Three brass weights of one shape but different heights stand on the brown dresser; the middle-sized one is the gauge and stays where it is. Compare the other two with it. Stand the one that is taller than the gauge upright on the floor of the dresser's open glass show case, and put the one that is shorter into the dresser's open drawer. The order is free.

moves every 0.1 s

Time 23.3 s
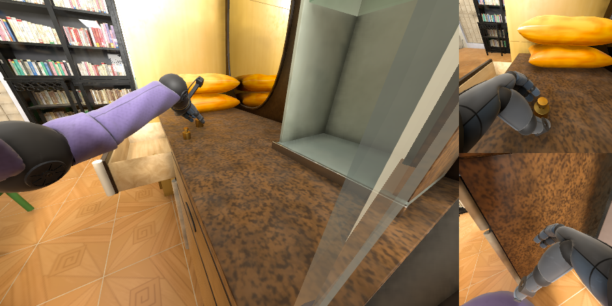C526 R541593239427567515524505597083t517489604i526592607m507592607e595524154 L468536401546573550574500433047t517491606i526428607m507428607e432522296 E518526

L506507505
L503503503
hold
hold
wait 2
Lt500490500i500511500m500511500
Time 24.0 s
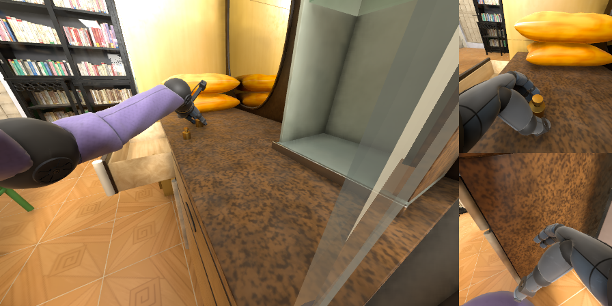C526 R541593239427567515524505597083t517489604i526592607m507592607e595524154 L469538402546573550574500433046t517491606i526429607m507429607e435522296 E518526

Lt500488500i500512500m500512500
Lt500489500i500512500m500512500
Lt500490500i500506500m500506500
Lt500503500i500506500m500500499
Lt500497499i500504499m500503499
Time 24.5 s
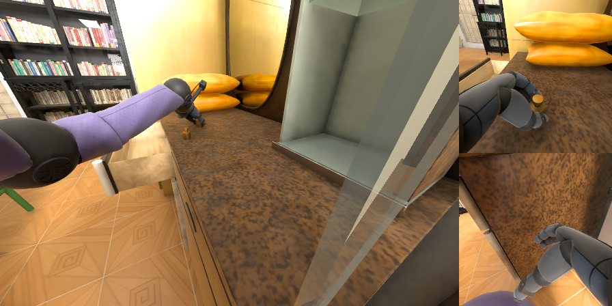C526 R541593239427567515524505597083t517489604i526592607m507592607e595524154 L469538402546573550574500433027t517483606i526440607m507440607e435522296 E518526

Lt501485496i500511496m500507498
Lt502474492i500517493m500509497
L500496499t502471490i500519491m500510496
L500490499t502472490i500520491m500511496
L500481499
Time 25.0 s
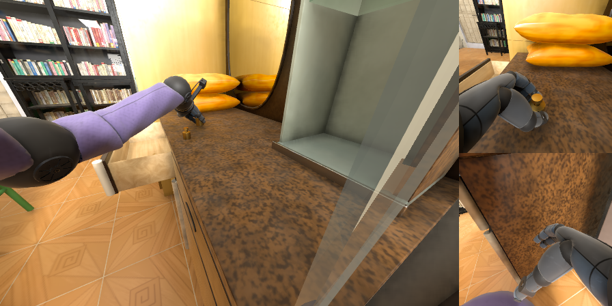C526 R541593239427567515524505597083t517489604i526592607m507592607e595524154 L469537402546574550574500433022t519480605i526442606m507442606e435521297 E518526

L499472499t500473490e497491507
L499473499t499473490
L499484499
hold
hold
hold
